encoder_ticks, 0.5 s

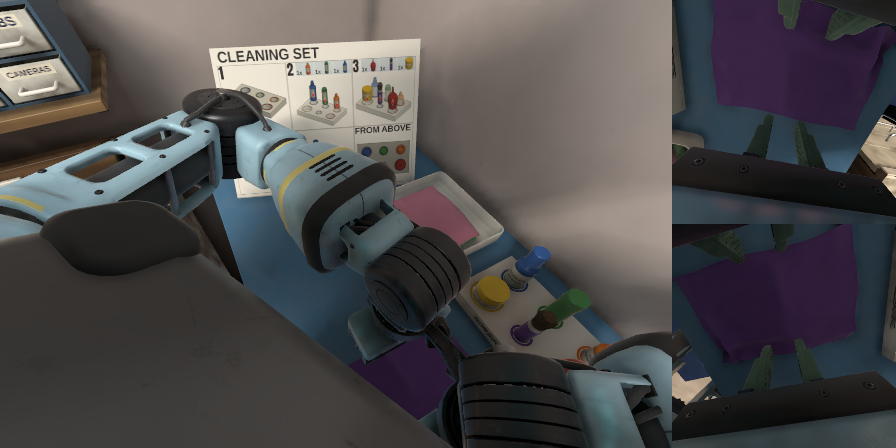R joints 116 18 -103 135 76 -83 56, 280 -45 37, 2 0 -100, 89 -46 2, 31. L joints 106 25 -92 129 75 -91 -14, 334 57 38, 1 -1 -100, -89 46 -2, 31. Torso joints 369. Base. Head 36 52. Camera 188 44 483, 50 36 -79, 59 -81 0
3366,2250,878,3585,2917,1099,2685,31,3258,2331,1000,3512,2898,1010,1893,31,369,0,0,2048,2458,2640

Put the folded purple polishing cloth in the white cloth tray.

3340,2252,850,3589,2878,1108,2693,31,3235,2318,979,3502,2872,1017,1901,31,369,0,0,2048,2457,2640
